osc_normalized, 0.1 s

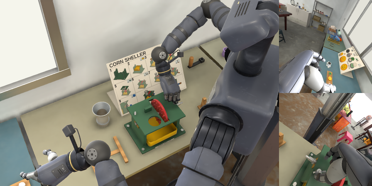R 309 -176 979, 0 0 -100, -82 57 0, 32, tips 22 11 125, 15 72 125, 6 43 74, -10 40 66, -22 39 60. L 538 440 1220, 83 -15 -53, -18 -98 0, 51, tips 15 -2 125, 15 -93 125, 6 -44 74, -10 -40 66, -22 -39 60. Base. Camera 65 708 2071, 27 -59 -76, -90 -43 1

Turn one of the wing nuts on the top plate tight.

[-0.001, 0.000, 0.022, 0.000, 0.000, 0.000, 0.35, -0.013, 0.015, 0.001, 0.000, 0.000, 0.000, 0.000, 0.000, 0.000, 0.000, 0.000, 0.000, 0.000, 0.000, 0.000, 0.000, 0.000, 0.000, 0.000, 0.000, 0.000, -0.07, 0.000, 0.000, 0.000, 0.000, 0.000, 0.000, 0.000, 0.000, 0.000, 0.000, 0.000, 0.000, 0.000, 0.000, 0.000, 0.000, 0.000, 0.000]
